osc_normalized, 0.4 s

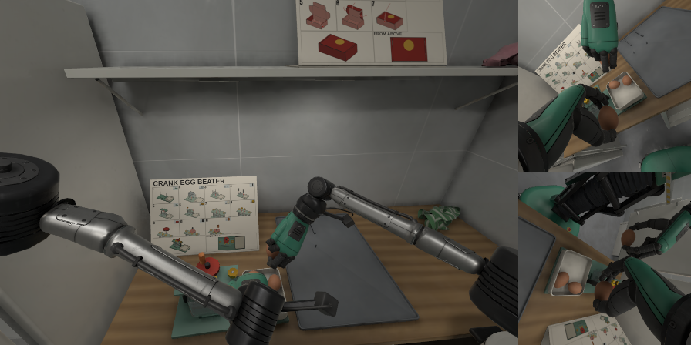R 497 -51 1067, 40 39 -83, -89 37 -26, 38, tips 15 18 125, 24 69 125, 6 73 125, -10 43 56, -22 42 51. L 336 2 1066, 0 0 -100, -99 -13 0, 49, tips 14 -13 124, 24 -78 126, 7 -77 125, -10 -43 56, -22 -42 51. Base. Head 0 28. Camera 91 0 1534, 88 0 -47, 0 -100 0

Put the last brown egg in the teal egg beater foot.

[-0.096, 0.262, -0.355, 0.033, 0.097, 0.000, 0.52, 0.000, 0.000, 0.000, 0.000, 0.000, 0.000, 0.000, 0.000, 0.000, 0.000, 0.000, 0.000, 0.000, 0.000, 0.000, 0.000, 0.000, 0.000, 0.000, 0.000, 0.000, 0.28, 0.000, 0.000, 0.000, 0.000, 0.000, 0.000, 0.000, 0.000, 0.000, 0.000, 0.000, 0.000, 0.000, 0.000, 0.000, 0.000, 0.000, 0.000, 0.000, 0.000]
